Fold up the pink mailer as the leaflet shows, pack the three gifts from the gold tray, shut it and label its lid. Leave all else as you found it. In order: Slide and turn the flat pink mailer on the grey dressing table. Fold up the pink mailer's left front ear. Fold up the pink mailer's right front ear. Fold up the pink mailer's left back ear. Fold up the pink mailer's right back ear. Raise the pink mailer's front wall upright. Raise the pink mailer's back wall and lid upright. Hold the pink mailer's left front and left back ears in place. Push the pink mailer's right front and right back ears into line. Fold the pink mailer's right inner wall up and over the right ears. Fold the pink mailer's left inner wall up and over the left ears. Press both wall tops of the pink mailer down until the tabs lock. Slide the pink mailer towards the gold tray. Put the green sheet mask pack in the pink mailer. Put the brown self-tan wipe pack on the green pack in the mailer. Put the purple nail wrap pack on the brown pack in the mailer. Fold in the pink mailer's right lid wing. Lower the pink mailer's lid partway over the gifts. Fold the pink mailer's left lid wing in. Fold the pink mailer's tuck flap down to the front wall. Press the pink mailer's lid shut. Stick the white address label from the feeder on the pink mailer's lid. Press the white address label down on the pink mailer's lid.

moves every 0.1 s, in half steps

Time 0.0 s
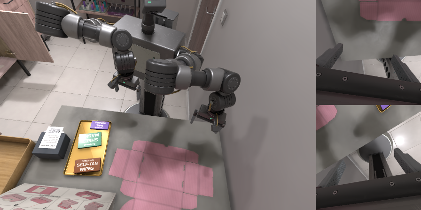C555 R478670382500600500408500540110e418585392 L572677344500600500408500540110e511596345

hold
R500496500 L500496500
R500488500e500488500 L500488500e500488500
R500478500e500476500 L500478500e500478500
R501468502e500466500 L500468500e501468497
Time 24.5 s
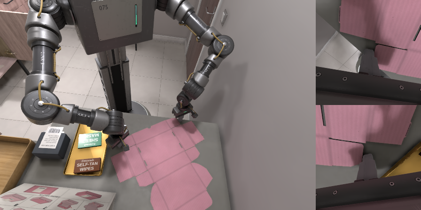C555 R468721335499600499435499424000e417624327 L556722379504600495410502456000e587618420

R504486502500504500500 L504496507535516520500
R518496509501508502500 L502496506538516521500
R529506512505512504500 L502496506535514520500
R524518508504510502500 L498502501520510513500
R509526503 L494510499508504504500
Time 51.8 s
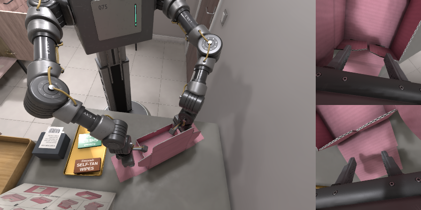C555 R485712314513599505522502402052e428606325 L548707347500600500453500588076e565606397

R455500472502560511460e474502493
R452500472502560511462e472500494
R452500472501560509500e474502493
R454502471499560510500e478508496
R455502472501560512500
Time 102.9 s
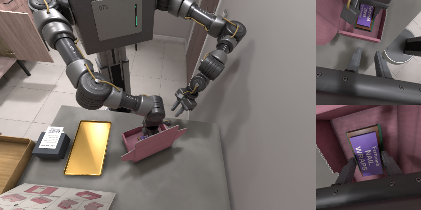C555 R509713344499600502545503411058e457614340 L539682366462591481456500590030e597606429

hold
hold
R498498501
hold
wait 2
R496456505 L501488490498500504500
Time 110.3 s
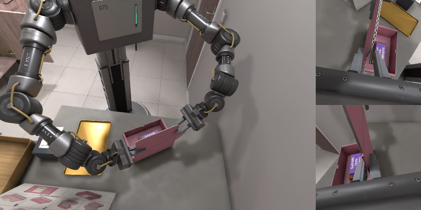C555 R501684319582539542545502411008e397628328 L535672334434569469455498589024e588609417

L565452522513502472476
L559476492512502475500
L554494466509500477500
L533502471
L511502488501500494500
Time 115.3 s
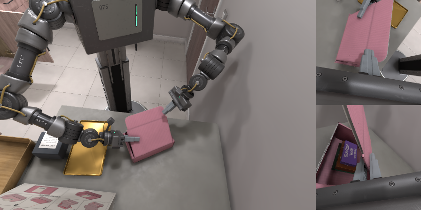C555 R495691333595529514531427439008e376638338 L521670357439574472458500591000e597609429

L403496466
L406498467
L407498468
L413498474e447504442
L440508497497500499500e471506471
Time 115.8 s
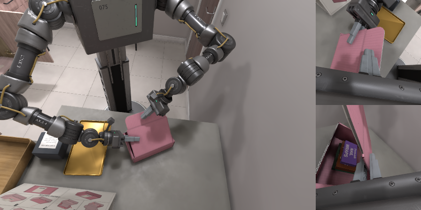C555 R495691333595529514531427439008e376638338 L496670349440575472458500591000e583612413

L470522520493500497500
R502500499502500499500 L488532529486500493500
R502498499503500501500 L492536527480500492500
L494546523479500490500
R502498496502502499500 L497554517478502488500
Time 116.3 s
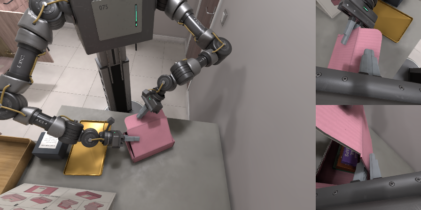C555 R495692333594529514532427440008e376638338 L493678354445573459458518589000e583620416

R502500499498502497500 L500558507480502487500
R500500500497502495500 L503556501481502489500
R500500500494500494500 L507554493481500489500
R499502503493500493500 L510550486482500491500
R499506506489500491500 L510546486486500490500
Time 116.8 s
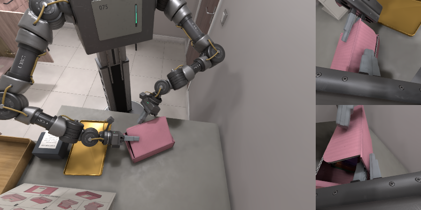C555 R494693334596527512529420447008e375640339 L494690353451568446461538584000e582632422

R497508507483500489500 L509542492490500492500
R497510509480500487500 L505540497494500494500
R496514512478500486500 L504536502
R496518512476500485500 L499536510503498501500e494514506
R496518512476500485500 L497530514507498503500e495508503
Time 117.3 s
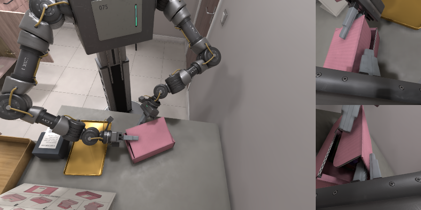C555 R494697336598518506519408465008e375645343 L493699354452568444462541583000e580639425

R497512509484498491500 L496500519512500504500
R497506507495498496500 L501466519516500506500
L513444508
L526442495506500501500
L532454483509498496500
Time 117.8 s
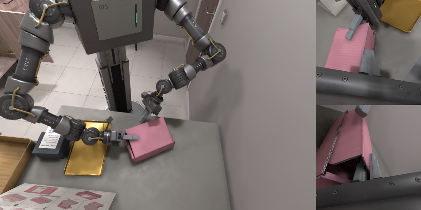C555 R494698336599516506517406470008e375647344 L496689355450571450460532586000e583632424

L534474475516496492500
L535492470521494488500
L533506471523494487500
L522520483518496491500
L509528496511498495500
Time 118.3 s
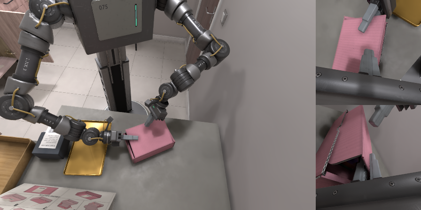C555 R494698336599516506517406470008e375647344 L503690349459583461459521589000e581621414

L502522503
hold
hold
R498504504500500500512
hold
hold
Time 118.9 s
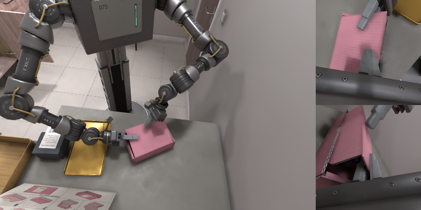C555 R493698336599516506517406470009e375647344 L503692350459583462459520589000e580622414

hold
R499498498500500500504
R491494497 L503498498
R478490496 L507496493
R457488497 L506498494
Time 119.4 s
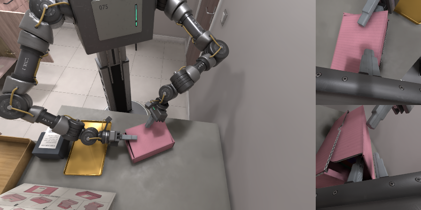C555 R491698336599516506517406470024e373646344 L504691349459583462459520589000e580622414

R440488497 L501500497e501492497
R427490495 L497506502
R423490496 L496512505
R430492496 L496522508
R443492497 L495528511
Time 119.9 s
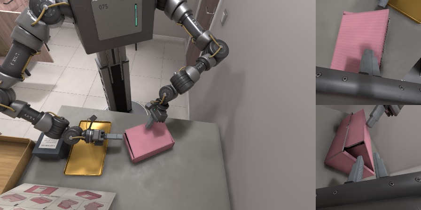C555 R473695335599516506517406470024e359639347 L504693349459583462459521589000e580622414

R467496498 L495532511
R487498499 L494532509
R500500500 L496532508
L496530508
L497526507
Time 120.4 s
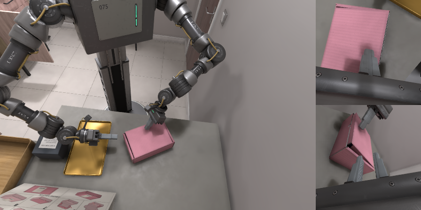C555 R469694335599516506517406470024e356638348 L504700351459583462459521589000e579627416

L496524505
L498522504
L498518504
hold
hold
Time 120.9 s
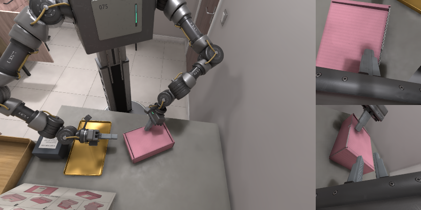C555 R469694335599516506517406470024e356638348 L503705351459583462459521589000e578630416

R455486530508510502508e457476514 L498480501
R411470561515520504500 L500454500503502501516
R389462576518524505500 L512448492506500501500
R389464579518524505500 L529464486511500502500
R384476567521524506500 L559480473522500504500
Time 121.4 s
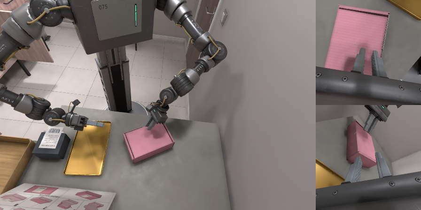C555 R448688350598520492514411457032e337627357 L506696350459584466459516590016e580624414

R381492552521526506500 L578488465528500506500e498450475
R375514535521526506500 L556490472518500505500
R369532520521526506500 L519496489507500503500
R364544511518526505500
R367548506518524505500 L497498502
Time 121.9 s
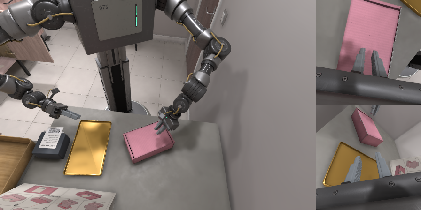C555 R418691358593528475508421440032e325615368 L517694345455587477459503591016e579617411

R370552503519524507500
R379548499516524506500
R423530500509516503500
R471512503
hold
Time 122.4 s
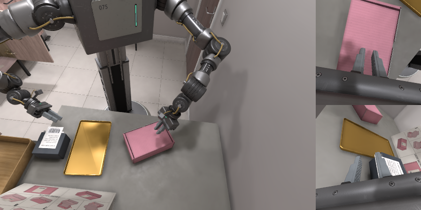C555 R390701359586535464499429429032e323616372 L517694345456587477459503591016e579617411

hold
hold
hold
R502502499
hold
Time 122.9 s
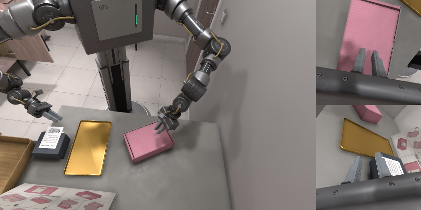C555 R391701359586535463499429430032e323616372 L517694345456587477459503591016e579617411

hold
hold
R500502478503500501503
R500504460
R500504452
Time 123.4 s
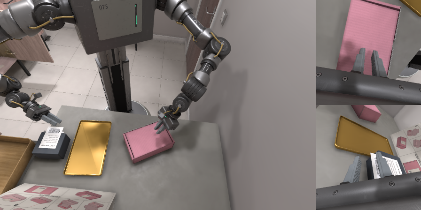C555 R391702354586536464499430429035e323615371 L517694345456587477459503591016e579617411

R499500455
R500492467
R499486484
R499488496
hold
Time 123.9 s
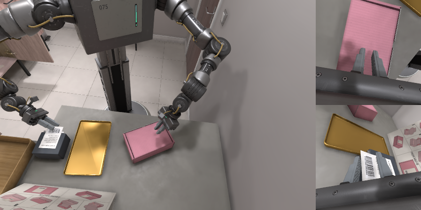C555 R390700348586536464499430429035e323613370 L517694345456587477459503591016e579617411

hold
R502500499500500500465
hold
hold
hold
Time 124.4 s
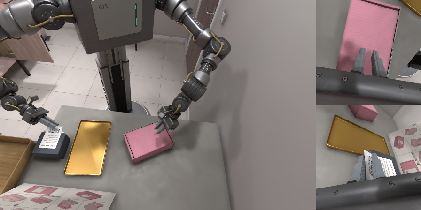C555 R390700349586536464499431428009e323612370 L517694345456587477459503591016e579617411

hold
hold
R499514496
R501506504
R501492516
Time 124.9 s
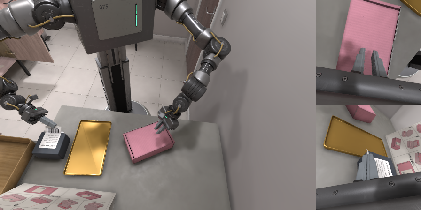C555 R390698348586534463498429430000e323612370 L517694345456587477459503591016e579617411

R501464531504500502500
R500434536
R500420536
R502420532
R502448518
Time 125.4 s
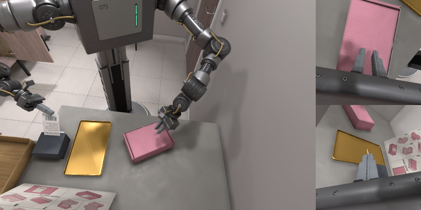C555 R391681357586536463499430429000e320596370 L517694345456587477459503591016e579617411

hold
hold
hold
hold
hold
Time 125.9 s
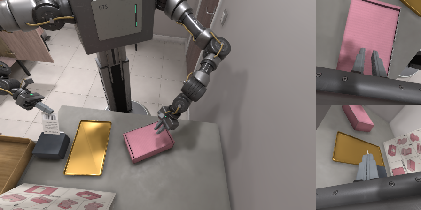C555 R391680357586536463499430429000e320594370 L517694345456587477459503591016e579617411

R499500503
R499500503
hold
hold
R558500500497494499500
